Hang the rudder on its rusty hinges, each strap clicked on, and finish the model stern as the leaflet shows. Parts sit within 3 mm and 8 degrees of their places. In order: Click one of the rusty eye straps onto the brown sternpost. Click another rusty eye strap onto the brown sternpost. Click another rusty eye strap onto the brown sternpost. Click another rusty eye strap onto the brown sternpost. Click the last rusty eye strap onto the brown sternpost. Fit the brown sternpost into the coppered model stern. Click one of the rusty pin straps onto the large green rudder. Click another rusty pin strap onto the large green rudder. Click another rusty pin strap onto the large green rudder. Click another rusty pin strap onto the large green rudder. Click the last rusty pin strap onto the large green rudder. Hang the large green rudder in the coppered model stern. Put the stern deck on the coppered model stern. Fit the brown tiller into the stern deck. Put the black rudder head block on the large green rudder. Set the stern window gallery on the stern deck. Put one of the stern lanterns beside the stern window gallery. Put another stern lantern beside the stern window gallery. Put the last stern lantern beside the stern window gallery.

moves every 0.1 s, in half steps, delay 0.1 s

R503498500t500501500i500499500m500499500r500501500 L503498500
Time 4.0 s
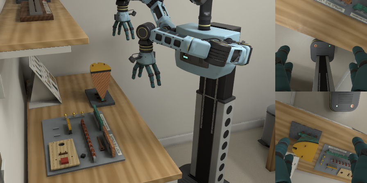C525 R480606670500600500563500423112t519434631i519566631m481566631r481434631e527565729 L508631564500600500437500578112t519566631i519434631m481434631r481566631e578592535

R498508503499496502500t500512500i500488500m500488500r500512500
R490524510498492503500
R478548518495486506500t500511500i500489500m500489500r500511500
R462570529494478508500t500510499i500490499m500490499r500510499
R454586533491472508500t500511500i500490500m500490500r500510500 L504500501
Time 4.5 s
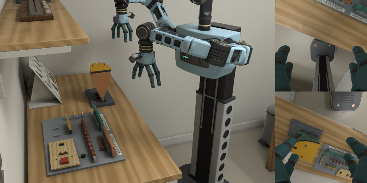C525 R477611672498600498567500426091t519447631i519554632m481554632r481446632e526568731 L508631564500600500437500578112t519566631i519434631m481434631r481566631e577591536

R449592533490470510500t500511500i500489500m500489500r500511500
R457582530491474511500t500512500i500489500m500489500r500511500
R466564524494480508500t500512500i500489500m500489500r500511500
R481540515498488506500t500512500i500489500m500489500r500511500
R492518507499494504500t500512500i500489500m500489500r500511500
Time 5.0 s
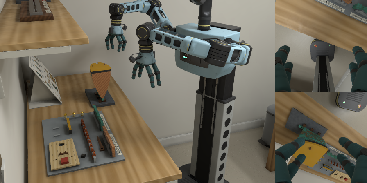C525 R467628678494599491580499440058t519465631i519539631m481539631r481461631e525577737 L508631564500600500437500578112t519566631i519434631m481434631r481566631e578592535

Rt500512500i500488500m500488500r500512500
Rt500511500i500488500m500488500r500512500
Rt500506500i500488500m500488500r500512500
Rt500504500i500494500m500494500r500506500
Ri500498499m500498499r500502499
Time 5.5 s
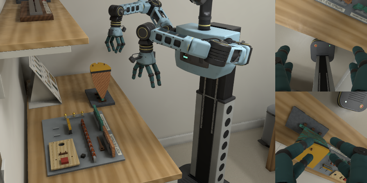C525 R466629679493599491581500441027t519479631i519523632m481523632r481477632e525578737 L508631564500600500437500578112t519566631i519434631m481434631r481566631e578592535

Rt500506499i500493498m500493498r500507498
R506498499t500501500i500498500m500498500r500502500
hold
hold
R504498501
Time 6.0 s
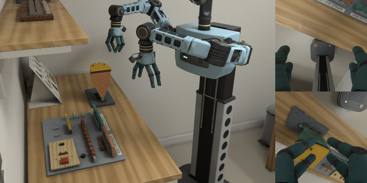C525 R466629679493599491581500441020t519482631i519519631m481519631r481481631e525578737 L508631564500600500437500578112t519566631i519434631m481434631r481566631e578592535

Rt500499500
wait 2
B501501501
B505504510
B512511524
B520518540
B527525554
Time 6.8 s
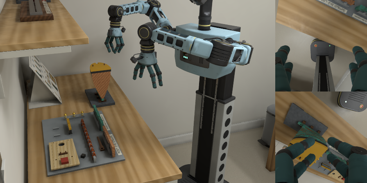C525 R465629673493599490582500443022t519481631i519520631m481520631r481480631e522578732 L510630560500600499434501576112t519566631i519434631m481434631r481566631e581592532

B532530564
B534533569
B534534571
B533533568
B530529561
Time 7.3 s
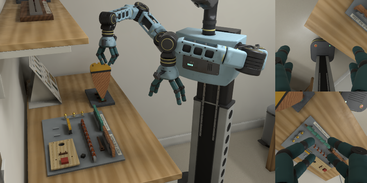C525 R460629618496599489593500464022t519481631i519520631m481520631r481480631e502578690 L530631518500600500419500558112t519566631i519434631m481434631r481566631e606592509

B524523550
B518517537
B510509521
hold
hold
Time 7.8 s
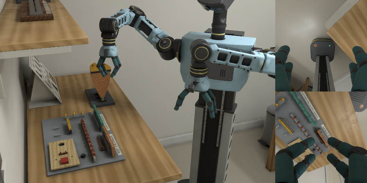C525 R466629580497599489598500479022t519481631i519520631m481520631r481480631e495578659 L551631493500600501410500544112t519566631i519434631m481434631r481566631e626591496

hold
hold
hold
hold
hold
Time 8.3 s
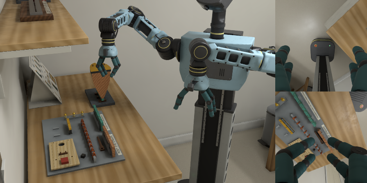C525 R465629581498599488598500479022t519481631i519520631m481520631r481480631e494578659 L551631494500600500410500544112t519566631i519434631m481434631r481566631e626592497

hold
hold
hold
hold
hold
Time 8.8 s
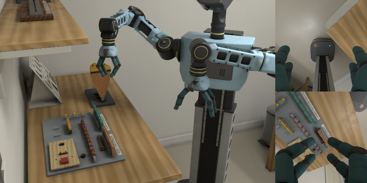C525 R465629581498599488598500479022t519481631i519520631m481520631r481480631e495578659 L551631494500600500410500544112t519566631i519434631m481434631r481566631e626592497

R492514504497496500500
R478534506494490501500
R459562511492480501500
R443586511488474503500
R433602514485468503500
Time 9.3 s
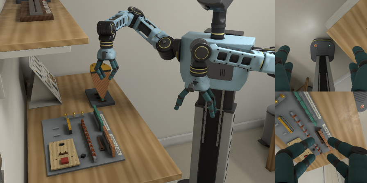C525 R462634582498599486599499484022t519481631i519520631m481520631r481480631e494580659 L551631494500600500410500544112t519566631i519434631m481434631r481566631e626592497

R428610515485466503500
R425612515483464502500
R425614515483464502500
R423616514484464501500
R423616514484466501500
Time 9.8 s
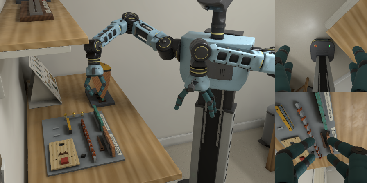C525 R446656584504597475600499509022t519481631i519520631m481520631r481480631e489587659 L551631494500600500410500544112t519566631i519434631m481434631r481566631e626592497

R426612513484468501500
R432604513487472500500
R446584511492482501500
R463562509
R481534505
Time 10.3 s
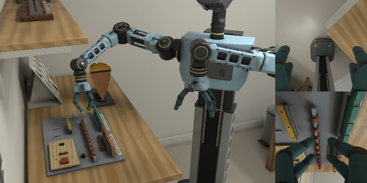C525 R431679586512593466595499531022t519481631i519520631m481520631r481480631e479599651 L551631494500600500410500544112t519566631i519434631m481434631r481566631e626592497

R493514502
hold
R502500501500500503500
hold
hold
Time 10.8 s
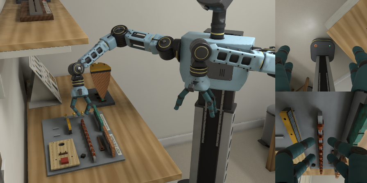C525 R429684587512593466595500532022t519481631i519520631m481520631r481480631e478601649 L551631494500600500410500544112t519566631i519434631m481434631r481566631e626592497

R508506486
R513512470
R515518458
R515518458
R509512472
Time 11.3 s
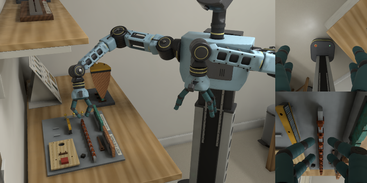C525 R429685584511593466595500532022t519481631i519520631m481520631r481480631e477603647 L551631494500600500410500544112t519566631i519434631m481434631r481566631e626592497

hold
R505500496
hold
hold
hold
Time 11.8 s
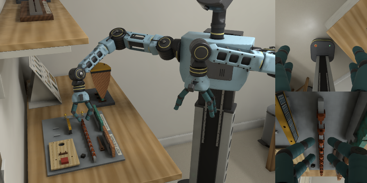C525 R431688579511593466595500532022t519481631i519520631m481520631r481480631e476604646 L551631494500600500410500544112t519566631i519434631m481434631r481566631e626592497

R502514501
R502528501
R502540501
R503538500
R504526501500500500500
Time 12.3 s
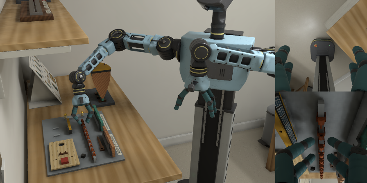C525 R430692579511593466595500532022t519481631i519520631m481520631r481480631e475606644 L551631494500600500410500544112t519566631i519434631m481434631r481566631e626592497

hold
R503502502
hold
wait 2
R503498500t500505500i500494500m500494500r500506500
hold
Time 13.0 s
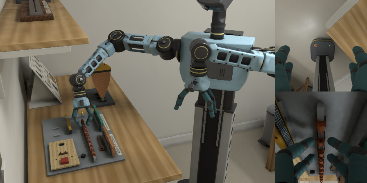C525 R431695579511593466595500532022t519481631i519519631m481519631r481481631e474607643 L551631494500600500410500544112t519566631i519434631m481434631r481566631e626592497

Rt500505500i500494500m500494500r500506500
Rt500505500i500494500m500494500r500506500
Rt500501500i500499500m500494500r500506500
Rm500494500r500506500
Rm500494499r500506499
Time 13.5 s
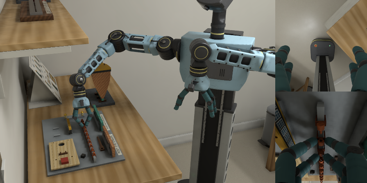C525 R431695579511593466595500532013t519486632i519514632m481511631r481489631e474607643 L551631494500600500410500544112t519566631i519434631m481434631r481566631e626592497

Rt500502499i500497499
Rt500507497i500489496m500492496r500508496
hold
R502490501
R502476501
R502456501t500505499
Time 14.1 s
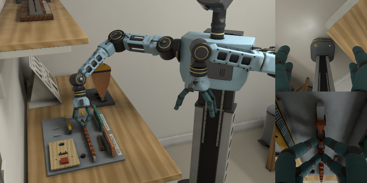C525 R431694579511593466595500532007t519488630i519512631m481506630r481494630e474607644 L551631494500600500410500544112t519566631i519434631m481434631r481566631e626592497

R503438500t500506498i500491496m500493496r500507496
R512424494t500507498i500489496m500491496r500509496
R529418485t500507497i500488495m500490495r500510495
R553428468t500508497i500487494m500489495r500511495e512484520
R578454452t500509496i500486493m500488494r500512494
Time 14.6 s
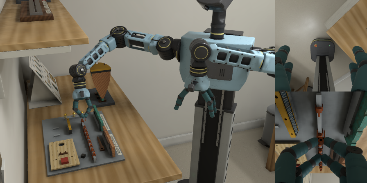C525 R433681577511593466595500532006t519489630i519511631m481506630r481494630e477602647 L551631494500600500410500544112t519566631i519434631m481434631r481566631e626592497

R595478440i500484493m500487493r500513493
R602492435t500510496m500486493r500515493
R600496436t500511495i500482492m500485492r500516492
R594496441t500512495i500481491m500483491r500517491
R576504455i500480490m500482490r500518490
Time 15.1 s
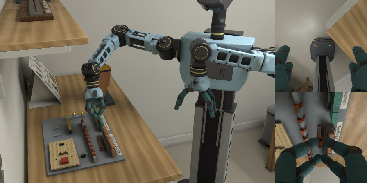C525 R451677565511594466595500532006t519489630i519511631m481506630r481495630e478601649 L551631494500600500410500544112t519566631i519434631m481434631r481566631e626592497

R549514472t500509497i500486494m500488494r500512494
R527518485
R511514496
R506506499498500499500
hold
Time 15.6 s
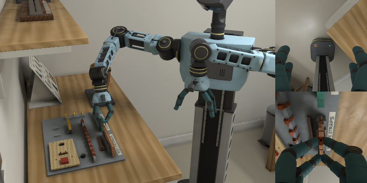C525 R459680560511593466595500532006t519489631i519511631m481506630r481495630e476602647 L551631494500600500410500544112t519566631i519434631m481434631r481566631e626592497

hold
hold
R502506501
R502514501503500500500
R502524501
R502528501
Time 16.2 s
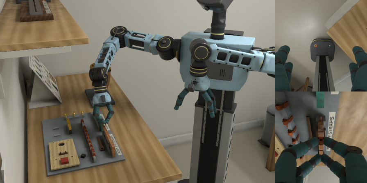C525 R459681560512593466595500532006t519489631i519511631m481506630r481495630e476602646 L551631494500600500410500544112t519566631i519434631m481434631r481566631e626592497

R502528501
R502528501
R504524501
R504522501
R502518501
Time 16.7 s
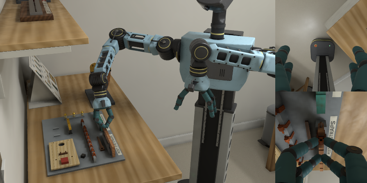C525 R459687560512594467595499532006t519489631i519511631m481506630r481495630e475605645 L551631494500600500410500544112t519566631i519434631m481434631r481566631e626592497

R502520501t500511495i500482491m500485492r500515492
R502520501t500513494i500479490m500482490r500518490
R502516501t500515492i500476487m500479487r500521487
R502508501t500517492i500474485m500476485r500524485
R502500501t501518491i500471483m500474483r500526483
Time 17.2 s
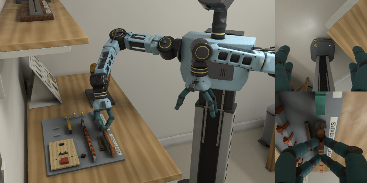C525 R459688560511594467595500531005t518490630i519510630m481505630r481495630e475605644 L551631494500600500410500544112t519566631i519434631m481434631r481566631e626592497

R502490501t501519490i500470481m500472481r500527481
R502484501
R503484502
R503486502t500514494i500477488m500480488r500520488
Rt500512495i500480490m500483490r500517490
